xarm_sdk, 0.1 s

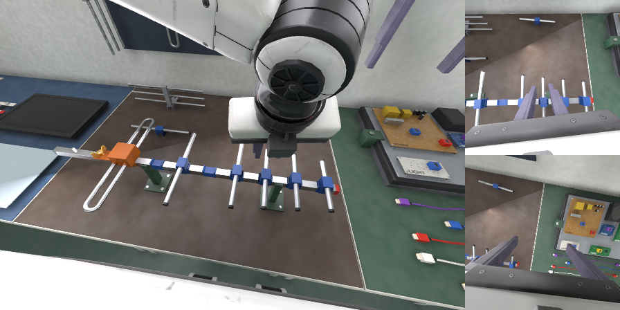R 550 -285 273, 0 0 -100, 0 -100 0, 128. L 386 -30 149, 40 -3 -92, 9 -99 7, 32. Base. Head 8 52. Camera 145 10 434, 61 9 -78, 14 -99 0
right.set_servo_cartesian([549.8, -284.7, 272.6, -180.0, 0.0, 0.0])
right.set_gripper_position(850)
left.set_servo_cartesian([386.3, -30.3, 149.5, 175.6, -23.0, 6.8])
left.set_gripper_position(211)
base.move(0.0, 0.0, 0.0)
head.move(7.9, 51.7)

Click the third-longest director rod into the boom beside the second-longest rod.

right.set_servo_cartesian([549.4, -284.4, 272.9, -180.0, 0.0, 0.0])
left.set_servo_cartesian([421.4, -28.6, 140.5, 170.4, -22.5, 16.9])
base.move(0.1, 0.0, 0.0)
